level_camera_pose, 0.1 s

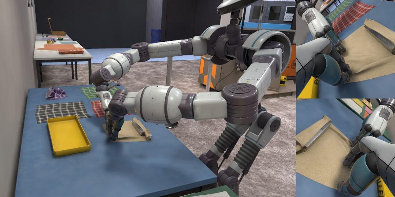R -181 562 1201, -2 100 -3, 36 -2 -93, 47, tips 21 23 153, 30 90 155, 6 91 154. L -137 561 1068, -9 99 4, 37 7 -93, 0, tips 19 -50 154, 31 -61 155, 7 -62 155. Base. Camera 1433, 1 33 94, 100 -4 0
R455641550498600497536498407047t500500500i500500500m500500500 L466640517491599504537507407000t500500500i500500500m500500500 B500500500

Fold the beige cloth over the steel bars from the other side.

R455642550498600496536497407038t500505500i500494500m500496500 L466641517491599504537507407000t506466484i497522490m500512494
